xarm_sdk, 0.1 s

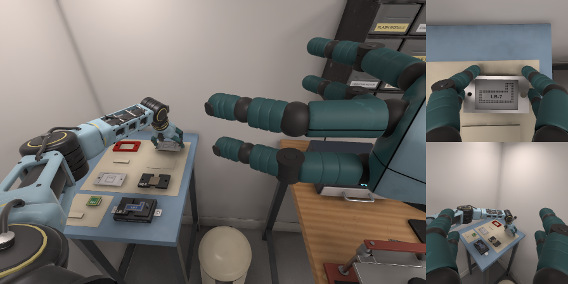R 296 86 499, 25 96 -10, 96 -25 10, 112, tips 19 -66 131, 19 66 131, -19 66 131, -19 -66 131. L 593 550 39, 38 18 -91, 44 -90 0, 57, tips 19 42 134, 19 -31 135, -19 -56 133, -19 55 133. Base. Camera 125 47 582, 65 41 -64, 53 -85 0
right.set_servo_cartesian([295.8, 85.6, 499.5, 136.4, -82.0, 119.0])
right.set_gripper_position(850)
right.move_thumb(18.6, -65.9, 131.2)
right.move_index(18.6, 65.7, 131.2)
right.move_middle(-18.6, 65.7, 131.2)
right.move_ring(-18.6, -65.7, 131.2)
left.set_servo_cartesian([592.9, 550.5, 38.5, 179.8, -25.1, 26.2])
left.set_gripper_position(430)
left.move_thumb(18.6, 41.7, 134.3)
left.move_index(18.6, -31.0, 135.1)
left.move_middle(-18.6, -55.9, 133.0)
left.move_ring(-18.6, 54.7, 133.0)
base.move(0.0, 0.0, 0.0)

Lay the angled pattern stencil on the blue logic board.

right.set_servo_cartesian([296.1, 85.9, 499.3, 136.0, -82.0, 119.4])
left.set_servo_cartesian([593.5, 550.4, 40.9, 179.8, -25.1, 26.2])
left.set_gripper_position(425)
left.move_thumb(18.6, 42.3, 134.2)
left.move_index(18.6, -30.4, 135.0)
left.move_middle(-18.6, -31.7, 134.6)
left.move_ring(-18.6, 30.2, 134.3)
base.move(0.0, -0.1, 0.0)
